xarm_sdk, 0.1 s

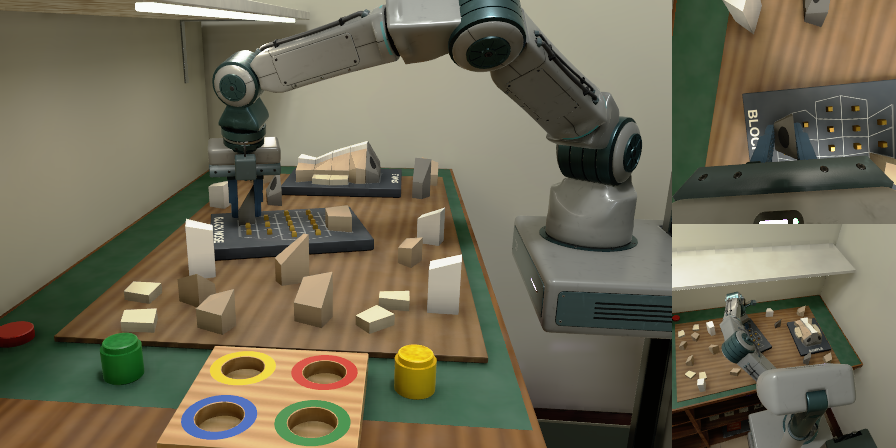R 650 142 52, 9 -25 -96, -95 -30 -1, 26. Base. Camera 372 1103 334, 13 -95 -30, -99 -13 0
arm.set_servo_cartesian([650.2, 141.9, 52.4, -179.6, -15.4, -72.6])
arm.set_gripper_position(202)
base.move(0.0, 0.0, 0.0)

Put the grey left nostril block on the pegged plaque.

arm.set_servo_cartesian([650.3, 142.1, 51.2, -179.6, -15.4, -72.6])
arm.set_gripper_position(318)
